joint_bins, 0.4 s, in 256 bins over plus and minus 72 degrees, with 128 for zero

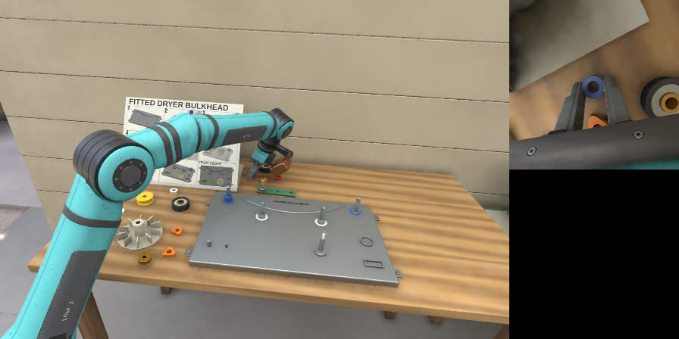R joints 14 28 73 21 87 67, 896 -135 21, -4 37 -93, 99 11 0, 23. Camera 29 -547 595, 78 36 -50, 44 -90 4

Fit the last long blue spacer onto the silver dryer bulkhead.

134 129 123 127 133 126 0
